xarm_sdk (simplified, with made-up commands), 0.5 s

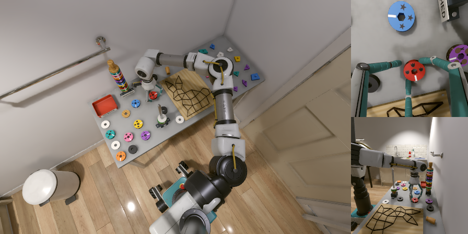R 643 -252 775, 0 0 -100, 57 -82 0, 52, tips 0 -28 198, 31 14 199, -31 15 199. Camera 163 -44 1722, 27 -23 -93, -64 -77 0
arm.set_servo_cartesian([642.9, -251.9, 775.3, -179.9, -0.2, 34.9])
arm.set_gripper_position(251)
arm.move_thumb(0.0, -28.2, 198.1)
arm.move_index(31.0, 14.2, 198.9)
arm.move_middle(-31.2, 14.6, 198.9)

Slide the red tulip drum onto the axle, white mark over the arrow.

arm.set_servo_cartesian([642.1, -251.4, 818.8, -179.8, -0.1, 31.7])
arm.set_gripper_position(284)
arm.move_thumb(0.0, -35.7, 199.2)
arm.move_index(30.2, 19.3, 200.0)
arm.move_middle(-30.3, 19.0, 199.9)
